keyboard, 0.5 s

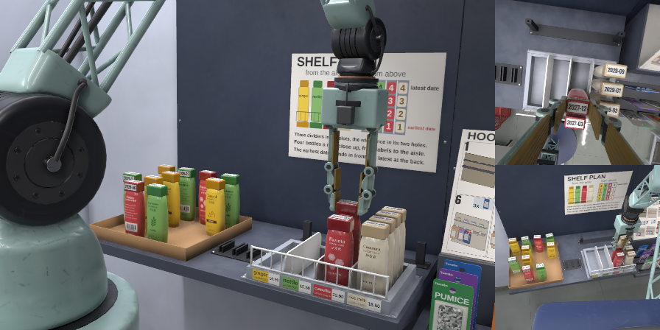R 224 263 1025, 0 100 0, 85 0 -52, 48. Base. Camera 453, 0 18 98, 100 -2 0

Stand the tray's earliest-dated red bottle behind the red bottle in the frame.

> a1 f23 s1 z15
